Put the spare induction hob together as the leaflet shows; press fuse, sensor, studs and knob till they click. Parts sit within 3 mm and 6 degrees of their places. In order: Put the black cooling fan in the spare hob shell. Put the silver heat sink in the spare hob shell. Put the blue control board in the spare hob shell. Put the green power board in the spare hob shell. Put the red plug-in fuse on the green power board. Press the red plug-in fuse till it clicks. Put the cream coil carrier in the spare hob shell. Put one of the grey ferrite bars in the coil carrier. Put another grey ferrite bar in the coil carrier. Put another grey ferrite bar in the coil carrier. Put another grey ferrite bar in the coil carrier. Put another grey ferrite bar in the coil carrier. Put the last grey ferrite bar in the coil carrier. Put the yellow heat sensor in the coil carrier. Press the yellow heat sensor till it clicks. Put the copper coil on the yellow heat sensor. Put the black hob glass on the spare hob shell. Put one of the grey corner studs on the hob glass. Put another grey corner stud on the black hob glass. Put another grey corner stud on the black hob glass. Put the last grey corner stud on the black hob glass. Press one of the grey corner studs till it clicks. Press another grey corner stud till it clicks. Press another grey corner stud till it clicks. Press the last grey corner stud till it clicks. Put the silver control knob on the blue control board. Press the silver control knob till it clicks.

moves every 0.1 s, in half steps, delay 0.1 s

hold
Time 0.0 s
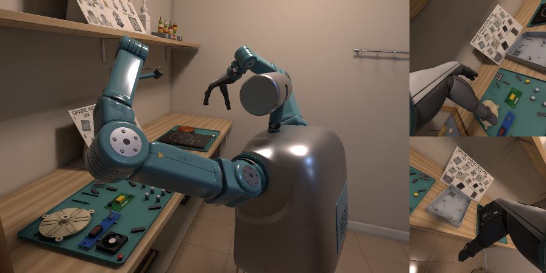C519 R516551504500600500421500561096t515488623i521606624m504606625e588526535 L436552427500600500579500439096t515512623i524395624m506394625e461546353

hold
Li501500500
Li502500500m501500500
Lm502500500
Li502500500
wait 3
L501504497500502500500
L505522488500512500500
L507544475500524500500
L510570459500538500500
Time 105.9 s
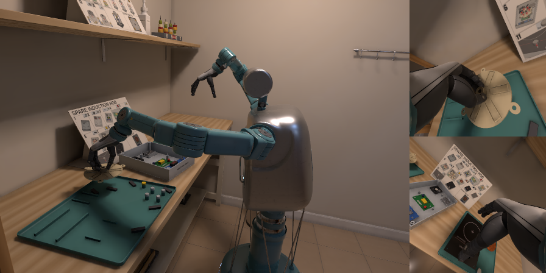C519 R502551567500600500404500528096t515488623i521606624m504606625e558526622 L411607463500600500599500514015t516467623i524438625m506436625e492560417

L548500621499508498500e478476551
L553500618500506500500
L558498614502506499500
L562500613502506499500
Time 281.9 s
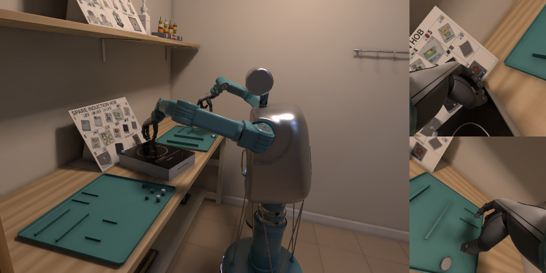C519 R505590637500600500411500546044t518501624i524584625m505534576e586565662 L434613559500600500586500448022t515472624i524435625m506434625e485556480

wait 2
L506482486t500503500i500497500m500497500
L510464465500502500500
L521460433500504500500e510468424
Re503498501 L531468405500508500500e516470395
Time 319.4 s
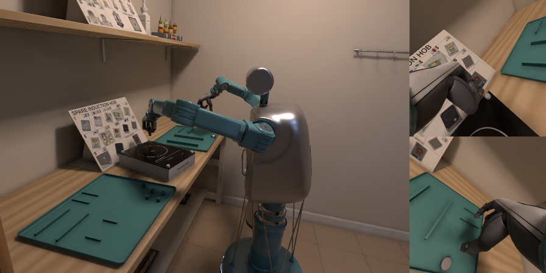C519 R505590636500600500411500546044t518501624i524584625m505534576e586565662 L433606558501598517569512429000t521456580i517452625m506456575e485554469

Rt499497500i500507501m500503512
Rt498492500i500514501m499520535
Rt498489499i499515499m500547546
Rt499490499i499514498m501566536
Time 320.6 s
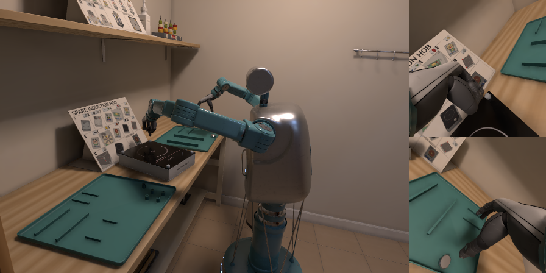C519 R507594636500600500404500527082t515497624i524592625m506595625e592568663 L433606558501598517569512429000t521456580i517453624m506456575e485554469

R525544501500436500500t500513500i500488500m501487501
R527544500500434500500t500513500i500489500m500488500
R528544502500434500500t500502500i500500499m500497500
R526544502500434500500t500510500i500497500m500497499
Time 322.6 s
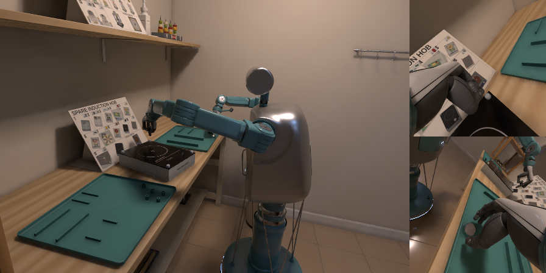C519 R522623636500600501448500414046t515516624i524577625m507577625e603576663 L433606558501598517569512429000t521456580i517453624m506456575e485554469

R500512500
R500516500
R500520500
R500516500
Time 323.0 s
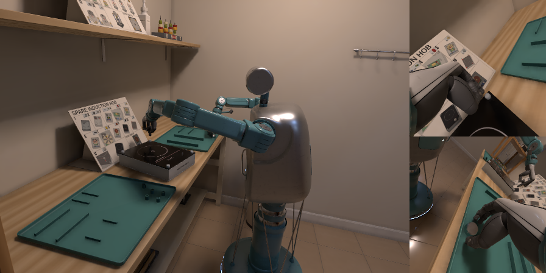C519 R522627636500600501448500415046t515516624i524577625m507577625e603577663 L433606558501598517569512429000t521456580i517453624m506456575e485554469

R500510500
hold
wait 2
Rt500505500i500495500m500495500
hold
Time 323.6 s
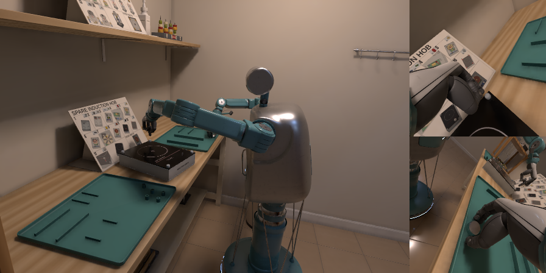C519 R522628636500600501448500414046t515516624i524577625m507577625e603577663 L433606558501598517569512429000t521456580i517453624m506456575e485554469

Rt500505500i500495500m500495500
Rt500504500i500495500m500495500
Rt500504500i500495500m500495500
Rt500504500i500495500m500495500
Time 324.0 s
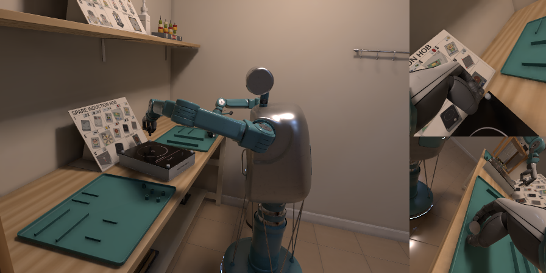C519 R522628636500600501448500414035t515521624i524571625m507572625e603577663 L433606558501598517569512429000t521456580i517453624m506456575e485554469

Rt500504500i500495500m500495500
Rt500499500i500499500m500495500
Rt500501500i500499500m500499500
Rt501514497i499494499m500495498
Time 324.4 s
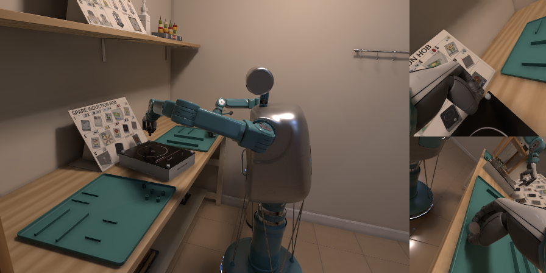C519 R522628636500600501448500415029t515522625i524567626m507566626e603577663 L433606558501598517569512429000t521456580i517453624m506456575e485554469

Rt502526492i498488496m499491495
hold
Rt502524492i499487496m499488495
hold
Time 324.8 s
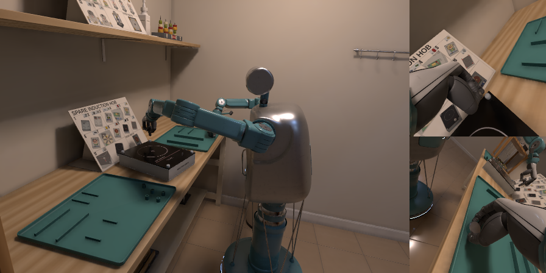C519 R522628636500600501448500415025t516526624i523566625m506566625e603577663 L433606558501598517569512429000t521456580i517453624m506456575e485554469

Rt502524493
Rt502524492i498486496
Rt502525492m500487495
R497492490t502526491
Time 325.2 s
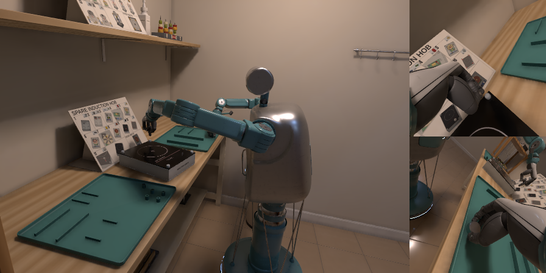C519 R522628636500600501448500415025t516526624i525566625m506566625e603577663 L433606558501598517569512429000t521456580i517453624m506456575e485554469

R492476475t502527491i497486496m500487495
R482464447t502528491m499486495
R468460416t502528490i497485495e451490503
R461462393t502529490e434486502
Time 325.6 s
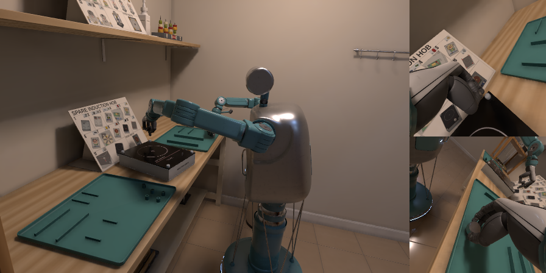C519 R520622628500600501448500415025t515526624i524566625m506566625e597576663 L433606558501598517569512429000t521456580i517453624m506456575e485554469

R458466383e420486498
R458470379t503531489i498484495m500485494e407488491
R458472377498500501500t503532488e398482481
R458472377
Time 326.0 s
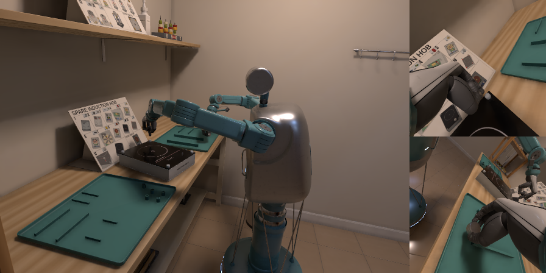C519 R511616606500600501448501414025t515526624i524566625m506565625e583573663 L433606558501598517569512429000t521456580i517453624m506456575e485554469

R458474379
R456474380
R456474378e394470441
R458472377e398466429
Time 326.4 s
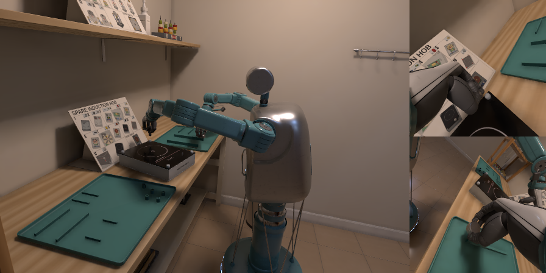C519 R501610576500600501448501414024t515526624i524566625m506566625e553567651 L433606558501599517569512429000t521456580i517453624m506456575e485554470

R458474379e406468418
R456474380e413472410
R456474380e421476401
R456476380e432476395
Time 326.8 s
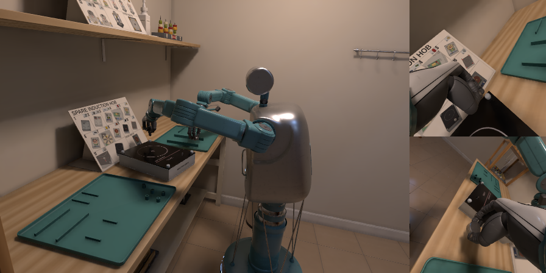C519 R493605553500600501448501414024t515526624i524566625m506566625e538562637 L433606558501598517569512429000t521456580i517453624m506456575e485554470

R456476380e443476392
R461480393e456484398
R468486416e470492417
R478492444
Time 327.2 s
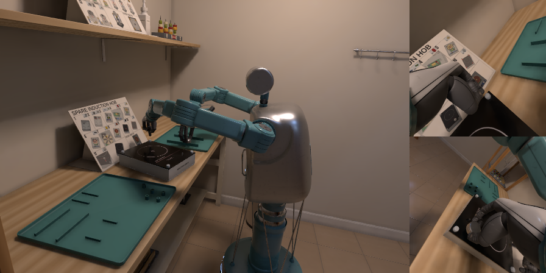C519 R483599525501600501448501414024t515526624i524566625m506566625e524557610 L433606558501598517569512429000t521456580i517453624m506456575e485554469

R486498469
R491502484
hold
R499502498
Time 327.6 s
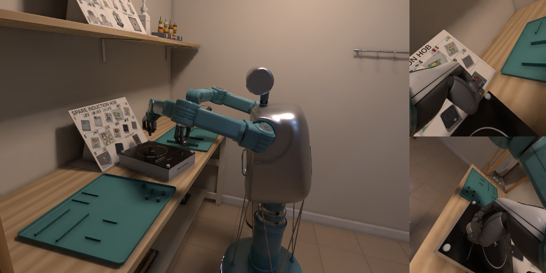C519 R480599519500600500448500414024t515526624i524566625m506566625e522557605 L433606558501598517569512429000t521456580i517453624m506456575e485554470

hold
hold
hold
R498506501
R498514501
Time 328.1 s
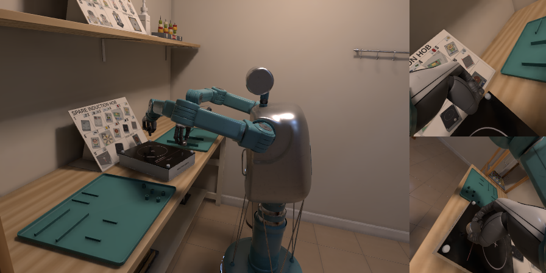C519 R480600519500600500448500414024t515526624i524566625m506566625e522558605 L433606558501598517569512429000t521456580i517453624m506456575e485554470

R498522501
R498528501
R500536500
R501538502
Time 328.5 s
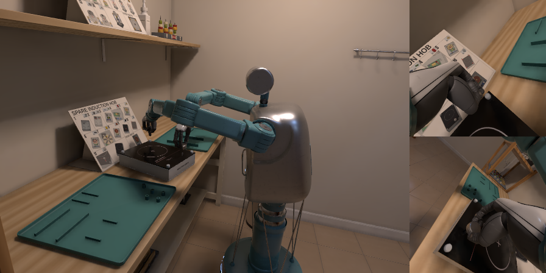C519 R480605519500600500448500414024t515526624i524566625m506566625e522560605 L433606558501598517569512429000t521456580i517453624m506456575e485554469

R501530502
R500520500
R499516498
R499514498e500502500
